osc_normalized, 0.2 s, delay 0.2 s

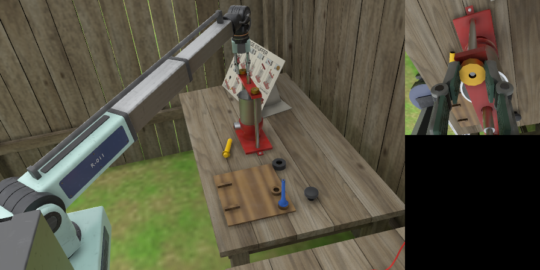R 755 -692 289, 0 0 -100, -23 -97 0, 29. Base. Camera -570 -367 936, 82 -7 -57, -17 -98 -13

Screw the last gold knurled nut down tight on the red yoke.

[0.000, 0.000, 0.000, 0.000, 0.000, -0.009, 1.00, 0.000, 0.000, 0.000]
